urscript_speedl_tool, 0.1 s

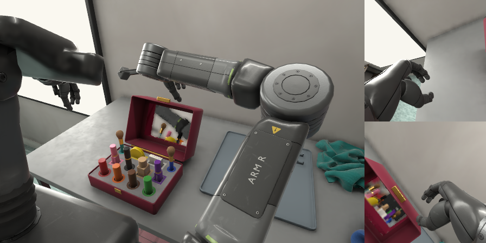R -8 299 658, 30 91 30, 10 -34 93, 40, tips 15 19 124, 23 74 125, 6 74 125, -10 40 66, -21 39 60. L -383 358 685, 2 100 2, 6 2 -100, 31, tips 15 -24 124, 24 -70 125, 6 -70 125, -10 -41 66, -21 -39 60. Base. Camera 559, 0 53 85, 100 0 0

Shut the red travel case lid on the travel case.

speedl(in_tool([0.113, 0.053, -0.004, 0.25, 0.30, 0.61]), a=5) # right
rq_move(148) # right
set_thumb([0.000, 0.000, 0.000]) # right
set_index([0.000, 0.000, 0.000]) # right
set_middle([0.000, 0.000, 0.000]) # right
set_ring([0.000, 0.000, 0.000]) # right
set_little([0.000, 0.000, 0.000]) # right
speedl(in_tool([-0.051, -0.021, -0.001, 0.00, 0.00, 0.00]), a=5) # left
rq_move(172) # left
set_thumb([0.000, 0.000, 0.000]) # left
set_index([0.000, 0.000, 0.000]) # left
set_middle([0.000, 0.000, 0.000]) # left
set_ring([0.000, 0.000, 0.000]) # left
set_little([0.000, 0.000, 0.000]) # left
set_base([0.000, 0.000, 0.00])
